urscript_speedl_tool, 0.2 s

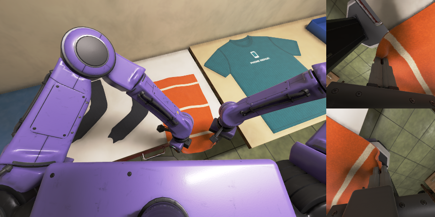R 261 647 152, 5 98 -22, 84 -16 -52, 5. L 76 647 108, 5 97 -22, 54 16 82, 4. Base. Camera 1461, 0 90 44, 100 0 0

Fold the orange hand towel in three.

speedl(in_tool([-0.027, 0.025, 0.010, -0.05, -0.04, 0.00]), a=5) # right
rq_move(244) # right
speedl(in_tool([-0.028, -0.027, 0.010, 0.03, -0.03, 0.00]), a=5) # left
rq_move(255) # left
set_base([0.000, 0.000, 0.00])
